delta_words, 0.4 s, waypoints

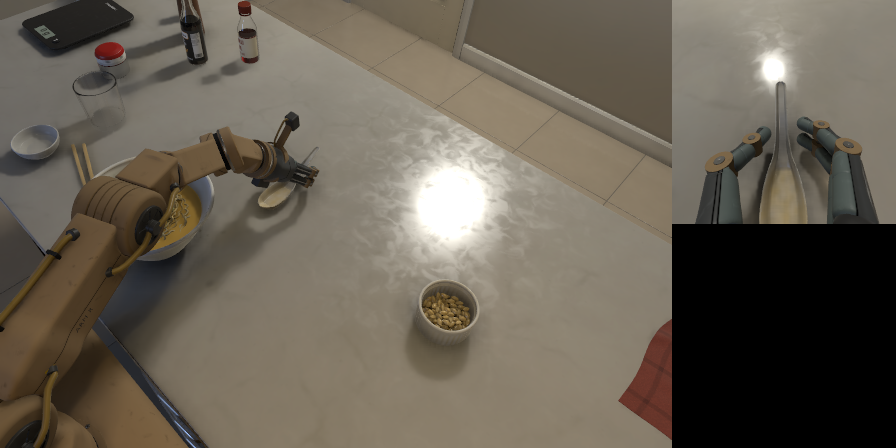R -44 661 665, 45 69 56, 78 0 -63, 25, tips 0 -20 122, 10 20 123, -10 20 123. Camera 693, 2 78 63, 100 -3 0

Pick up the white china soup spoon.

R right 0 close 13t500507500i500493500m500493500
